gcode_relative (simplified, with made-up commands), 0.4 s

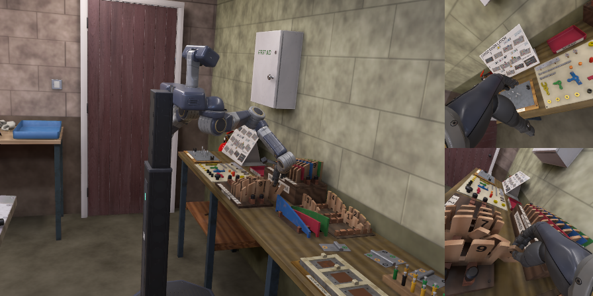R 463 -136 110, 3 31 -95, 41 86 30, 4, tips 15 38 124, 24 56 126, 6 56 125, -10 40 61, -21 40 55. L 221 611 288, -1 0 -100, -97 -26 1, 96, tips 15 12 123, 21 -106 124, 4 -106 125, -13 -107 122, -28 -104 102. Base. Camera -466 -1918 710, 32 92 -22, 95 -32 7

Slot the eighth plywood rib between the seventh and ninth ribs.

T1 G91 G1 X2.5 Y-0.1 Z10.5 A-0.9 B-0.7 C1.0 S0.0
T1 M100 (ring) 0.2 0.9 -3.1
T1 M100 (little) -0.7 -0.1 -1.9
